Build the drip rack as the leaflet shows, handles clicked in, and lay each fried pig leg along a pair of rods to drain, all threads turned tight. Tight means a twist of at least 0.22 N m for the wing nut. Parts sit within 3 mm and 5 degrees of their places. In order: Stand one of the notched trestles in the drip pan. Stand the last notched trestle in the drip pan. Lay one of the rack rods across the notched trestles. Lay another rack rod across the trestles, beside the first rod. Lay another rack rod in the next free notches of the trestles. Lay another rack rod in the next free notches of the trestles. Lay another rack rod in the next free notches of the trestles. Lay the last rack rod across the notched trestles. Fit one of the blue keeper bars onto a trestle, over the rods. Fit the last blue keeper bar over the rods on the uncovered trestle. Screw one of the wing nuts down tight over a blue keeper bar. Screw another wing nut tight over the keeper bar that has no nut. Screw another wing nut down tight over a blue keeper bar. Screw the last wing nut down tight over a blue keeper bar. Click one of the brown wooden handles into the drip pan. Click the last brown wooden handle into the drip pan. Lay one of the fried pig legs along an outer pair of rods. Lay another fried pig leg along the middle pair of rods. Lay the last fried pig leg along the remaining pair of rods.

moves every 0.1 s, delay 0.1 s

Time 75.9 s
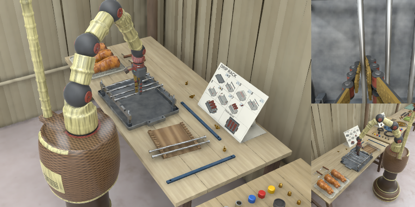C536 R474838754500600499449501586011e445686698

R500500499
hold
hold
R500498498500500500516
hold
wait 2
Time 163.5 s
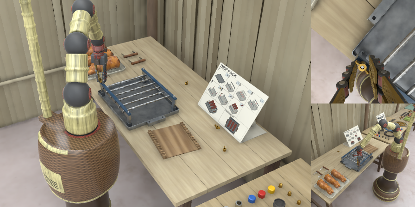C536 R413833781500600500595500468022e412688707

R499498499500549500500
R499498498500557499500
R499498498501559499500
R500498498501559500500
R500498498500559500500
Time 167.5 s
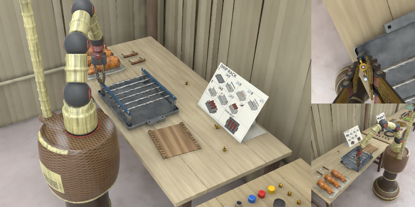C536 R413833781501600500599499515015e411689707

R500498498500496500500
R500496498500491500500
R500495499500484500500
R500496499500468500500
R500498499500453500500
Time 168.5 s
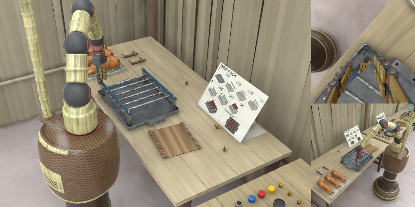C536 R413832780501600500518500598048e411688707

R500498498500445500500
R500498498500444500500
R500498499500444500500
R500499499499444500500
R500499499499448500500
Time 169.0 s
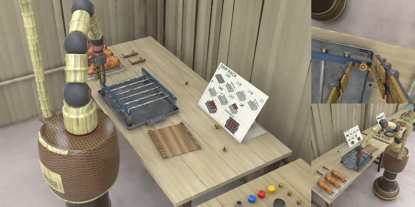C536 R413832780501600501423500564048e411688706

R500498499500468500500
hold
R501498498500499500500
Re500499508
hold
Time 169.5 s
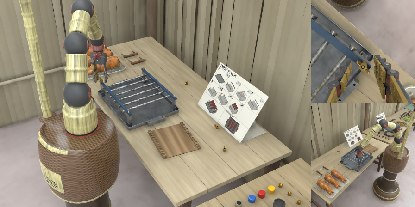C536 R413832780501600500404501529048e411688706

hold
R500497498500499500460
R500497498500498500500
R501499499500498500500
R501500499
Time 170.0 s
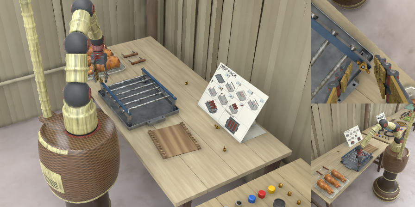C536 R413832780501600500404501528048e411688707

R500500499
R500500499501501500500
R500499498501505500500
R500498498500512500500
R500498498500526500500
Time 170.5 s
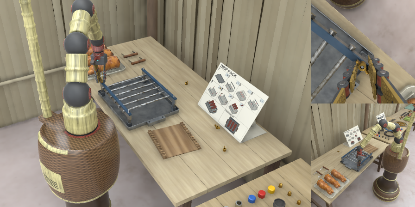C536 R413833781501600500405501533021e411688707

R499498499501540500500
R499498499501546500500
R499498499500547500500
R499498499500547500500
R499498499501543500500
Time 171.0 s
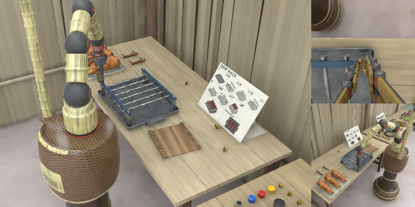C536 R413833780501600500454501589015e411688708

R499498499501528501500
R500498499501512501500
R500498499
hold
R500498499501505500500
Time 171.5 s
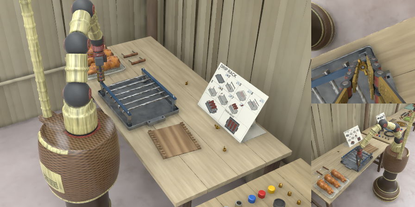C536 R413833781501600500483500599016e411688708

R500498499501511500500
R500498499501516500500
R500498498501513500500
hold
hold
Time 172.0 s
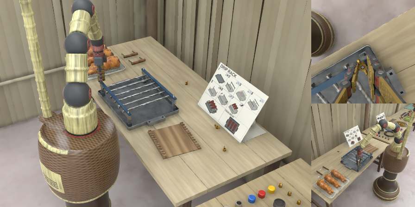C536 R413833781501600500497500600018e411688707

R500498498501504501518
hold
hold
hold
hold
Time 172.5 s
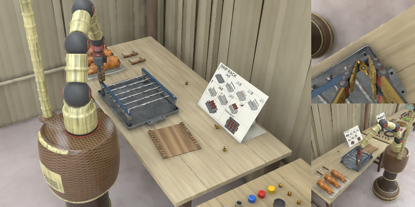C536 R413833780501600500499500600028e411688707

hold
R501496499500500500500
R504484497
R510473494500499500500
R529475484500497500500
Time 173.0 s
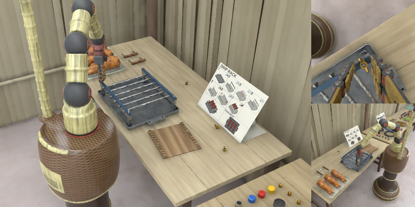C536 R414829780500600500500500600036e412687706

R547486474500493500500
R556493471500487500500
R558495471500482500500
R557496471499479500500
R557498470499476499500
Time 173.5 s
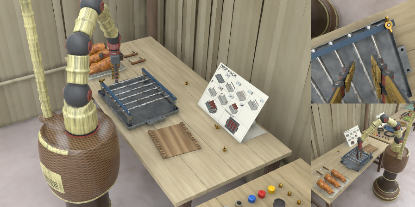C536 R441823767500600501477499597036e424679696

R557498471500475499500
R557499470500475499500
R558500470499475499500
R558501470499475499500
R558501471500474499500
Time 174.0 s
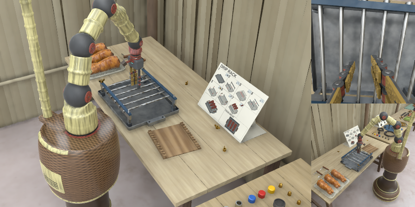C536 R473823752499600500436499577036e439678689

R558501471500474499500
R557502470500475499500
R557503470500475499500
R558503471499475499500
R558504471499475499500
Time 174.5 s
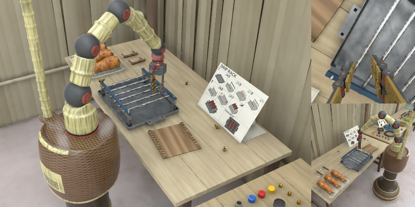C536 R505825737499600501408499539036e456680682

R558505471500475498500
R557506470500474498500
R557506470500474499500
R558507471500475499500
R558508471500475499500
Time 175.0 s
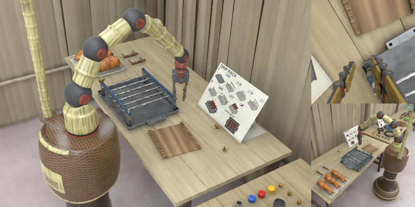C536 R536828722499600500400499492036e473688676

R557510471500475499500
R556511472500475498500
R555513472500476498500
R553514473500479498500
R550517475500482499500
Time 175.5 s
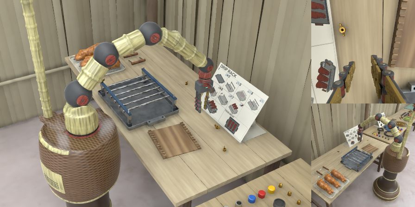C536 R568835707499600500414500448036e491702669

R542520479500487499500
R533522483500492498500
R521521489
R511517495500499498500
R503510499
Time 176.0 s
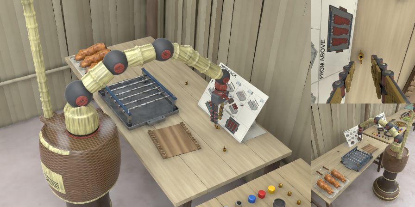C536 R587846698500600501424500435036e504720664

R500503500
hold
hold
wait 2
R498498501
R497498502
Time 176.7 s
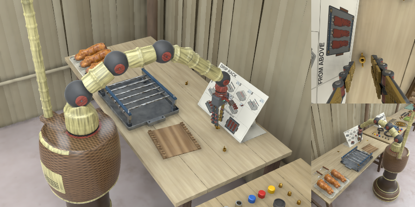C536 R588849698501600501425501434036e505722664

hold
hold
hold
R500510499500500500494
R501522499
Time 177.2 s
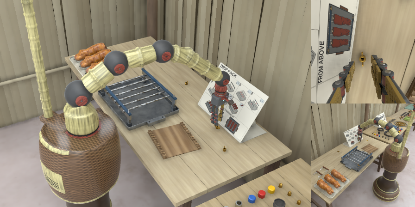C536 R588849699501600501425501434036e505722665

R500526499
R500518500500500499500
R499508500
R498501500
hold
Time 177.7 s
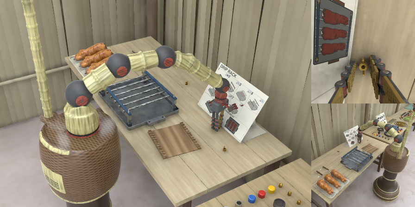C536 R589859698501600500425501434030e507730665

hold
hold
Re503503502
hold
hold
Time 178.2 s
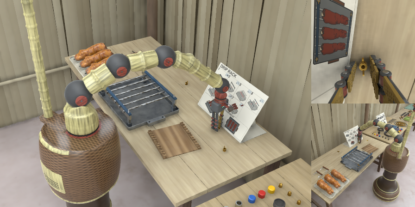C536 R588859698501600500425501434030e508730665

R498499500500500500479
hold
hold
hold
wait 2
R499498500
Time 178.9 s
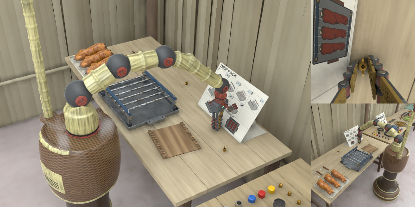C536 R588860698501600500425501434018e508730666

hold
hold
hold
R498495500
R498483500500499499500
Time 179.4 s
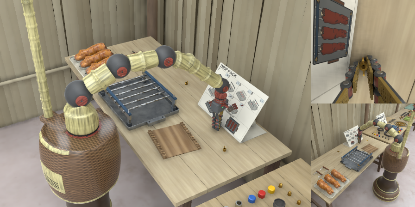C536 R588860698501600500425501434015e508730666

R496469501500498499500
R490455506500494500500
R481450512500490501500
R472451518499487501500
R465458523499484501500
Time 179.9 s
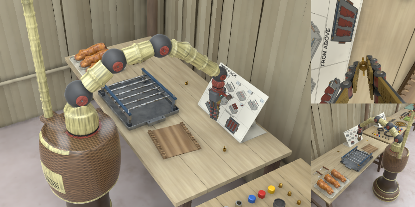C536 R583840702502600501432502426015e502715666

R459465527499483501500
R456470528500483501500
R454475529500483501500
R452479530500483501500
R451483532500483501500
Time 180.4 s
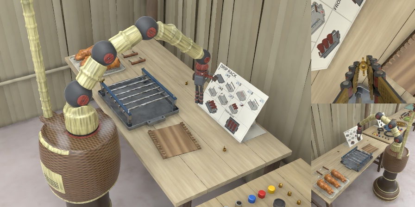C536 R560824716502600500459501409015e487696671

R450486532500483500500
R451491531500484500500
R454494529500485501500
R461498525500488501500
R468502520500492501500
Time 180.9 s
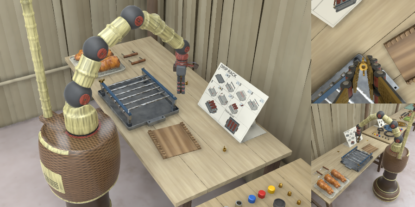C536 R534819733502600500487500401015e471686678

R477506514500496501500
R485508509
R492506504
hold
hold
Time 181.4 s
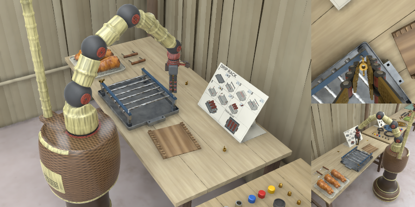C536 R524823739501600500493500400015e466686682

hold
R500498498
hold
R501498498
R501498497
hold
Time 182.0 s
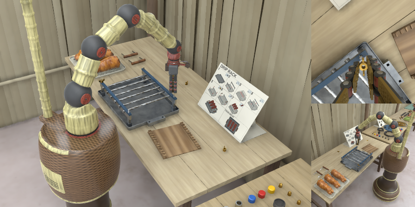C536 R525823738501600500493500400015e467686682

hold
hold
R502504503500499500500
R504509506
R503512504
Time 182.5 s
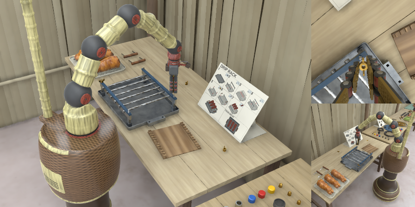C536 R525823739501600500493500400015e467687683

R501511501
R499507499
R499503499
hold
hold
